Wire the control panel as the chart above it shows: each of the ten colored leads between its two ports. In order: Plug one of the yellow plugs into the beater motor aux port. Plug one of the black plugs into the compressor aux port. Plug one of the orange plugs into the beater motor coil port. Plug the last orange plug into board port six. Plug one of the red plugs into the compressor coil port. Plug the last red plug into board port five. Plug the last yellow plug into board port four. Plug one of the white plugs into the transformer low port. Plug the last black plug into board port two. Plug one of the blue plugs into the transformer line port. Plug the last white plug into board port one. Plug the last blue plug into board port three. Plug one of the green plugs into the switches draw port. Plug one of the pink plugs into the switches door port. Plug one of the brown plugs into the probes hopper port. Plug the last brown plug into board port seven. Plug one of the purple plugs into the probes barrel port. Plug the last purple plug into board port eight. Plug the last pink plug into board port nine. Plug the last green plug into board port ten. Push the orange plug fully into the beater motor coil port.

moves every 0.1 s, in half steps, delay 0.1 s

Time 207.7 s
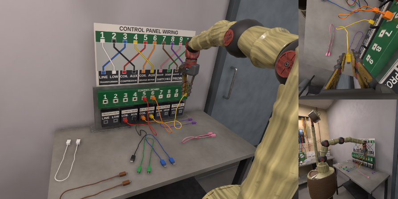C524 R560587489503600505424500565017e572503384

R407466413500446500500
R401490412498448500500
R399498417498448500500
R393508428498446500500
R386516442498446500500
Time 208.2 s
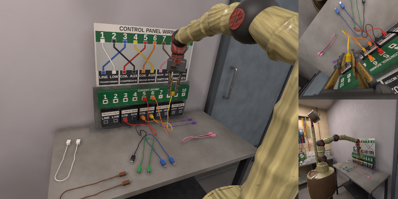C524 R532581466502600507402500518017e563491363

R380530465498446500500
R378540490500448502500
R385550517500448502500
R395552535500450502500
R418546539500462502500
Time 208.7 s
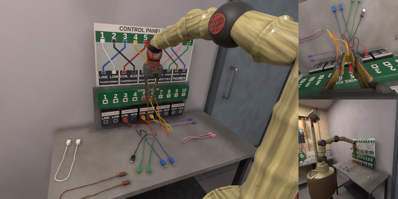C524 R502592465500600506404501471017e550498370

R441534535503476504500
R464520525503488504500
R477512516503494504500
R485508509
R491504506
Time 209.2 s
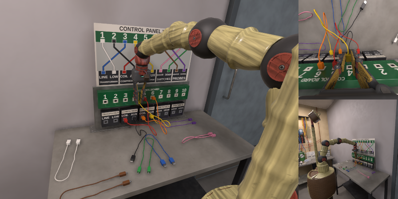C524 R491599471497600506408500460017e544505377

R495500505
hold
hold
hold
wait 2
R504496497
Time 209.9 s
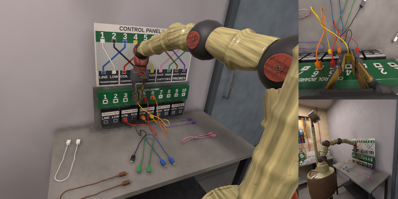C524 R490599472497600506408500460017e543506378

R506496499
hold
hold
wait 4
R502496498498498500500
R502496502496496499500
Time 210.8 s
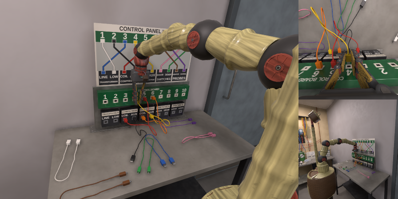C524 R491599472497600506408500460017e543506378

R501496506496496499500
R499496508
R497494509
R497496509
R499496508
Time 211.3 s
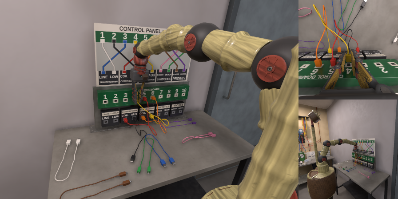C524 R490599475498600504409500458017e542508382

R499496508
R497496509
R496496511
R496498513
R496498513
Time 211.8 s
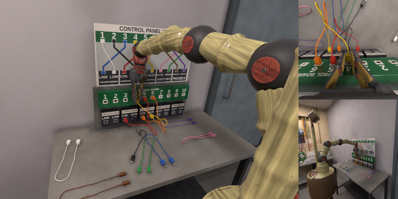C524 R489599477498600504409500458017e540510384

R496496513502500502500
R495494515
R493494520505500503500
R494492521507500503500
R493492520
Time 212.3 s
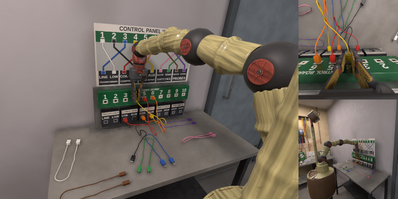C524 R488599478498600502409499458017e539512386

R492490524509500504500
R491488526
R502498502500500500500
hold
hold
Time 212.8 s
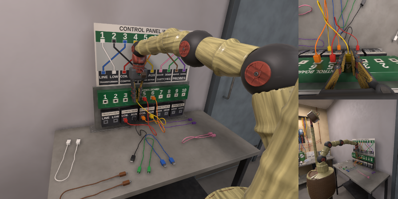C524 R488599478499600501410500457017e539513387

hold
hold
hold
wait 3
R502498500502500502510
R503494495502500502511
